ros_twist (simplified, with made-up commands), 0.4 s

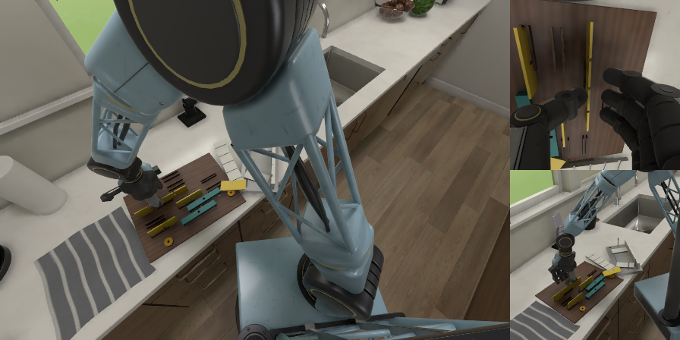R 386 514 1017, 17 10 -98, 85 49 20, 17, tips 0 -22 176, 30 19 178, 0 19 177, -30 18 178. Camera 10 195 1678, 55 -6 -83, -11 -99 0

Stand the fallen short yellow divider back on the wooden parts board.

twist: {linear: {x: 0.000, y: 0.000, z: 0.014}, angular: {x: 0.00, y: 0.00, z: 0.00}}
gripper: {position: 0.017}
thumb: {thumb_x: 0.000, thumb_y: 0.000, thumb_z: 0.000}
index: {index_x: 0.000, index_y: 0.000, index_z: 0.000}
middle: {middle_x: 0.000, middle_y: 0.000, middle_z: 0.000}
ring: {ring_x: 0.000, ring_y: 0.000, ring_z: 0.000}
